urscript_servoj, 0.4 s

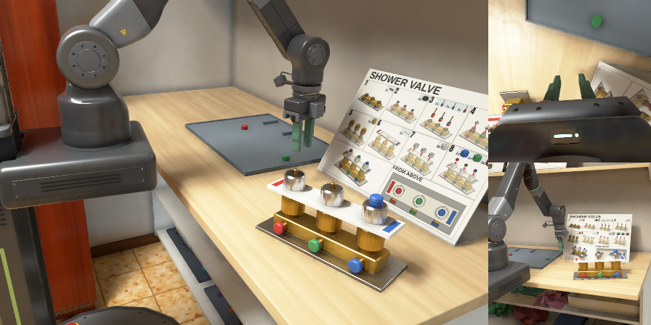R joints 0 50 92 0 38 64, 539 -70 899, 0 0 -100, 90 44 0, 35. Torso joints 539. Base. Camera 53 -951 1258, 33 86 -38, 94 -34 2
servoj([0.0082, 0.8640, 1.6123, -0.0074, 0.6640, 1.1099])
rq_move(175)
set_torso([0.539])
set_base([0.000, 0.000, 0.0000])

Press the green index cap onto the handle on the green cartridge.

servoj([-0.1735, 0.9206, 1.5811, -0.0003, 0.6372, 1.2851])
set_base([0.000, 0.000, 0.0003])
